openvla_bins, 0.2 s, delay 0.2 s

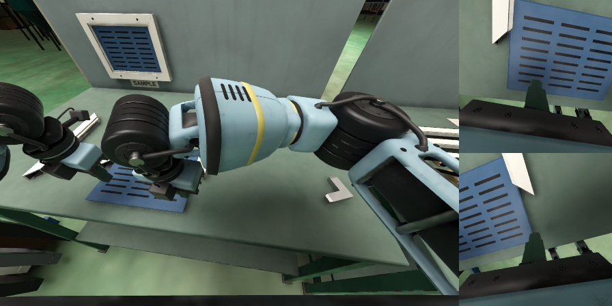R -107 93 364, 2 57 82, 98 15 -14, 0. L -322 62 396, 3 58 82, 98 15 -14, 0. Base. Head 0 47. Camera 403, 0 -68 -73

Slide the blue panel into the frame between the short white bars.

128 128 128 128 128 128 0 128 128 128 128 128 128 0 121 131 132 128 128
